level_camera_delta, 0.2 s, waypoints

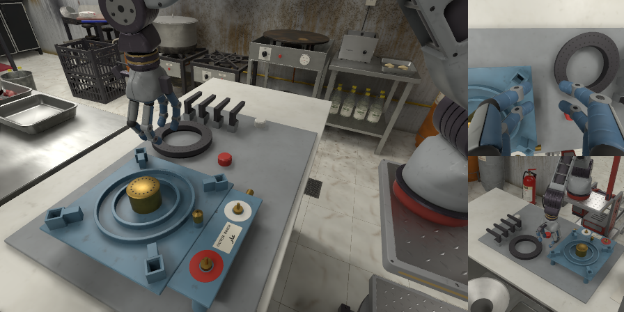R -160 297 494, 3 100 7, 41 -8 91, 42, tips 19 -30 146, 18 29 146, -18 29 146, -18 -29 146. Base. Camera 417, 3 59 80, 100 -4 0

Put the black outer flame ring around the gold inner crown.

R498525548504500499506t500498501i500503501m500503501r500497501 B500500500
